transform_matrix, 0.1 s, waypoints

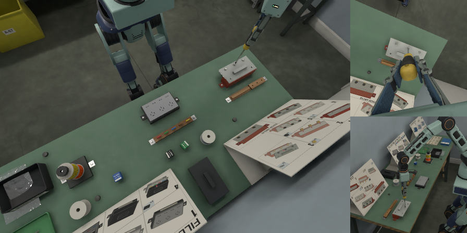R 423 321 219, 1 0 -100, -60 80 -1, 31. Base. Camera 681 -218 701, -26 21 -94, 52 85 5
matrix: -0.804 -0.595 0.005 0.423 -0.595 0.804 -0.003 0.321 -0.002 -0.006 -1.000 0.219; gripper: 0.031
base: 0.000 0.000 0.000

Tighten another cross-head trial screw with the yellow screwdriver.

matrix: -0.811 -0.585 0.001 0.423 -0.585 0.811 -0.006 0.321 0.003 -0.006 -1.000 0.214; gripper: 0.025
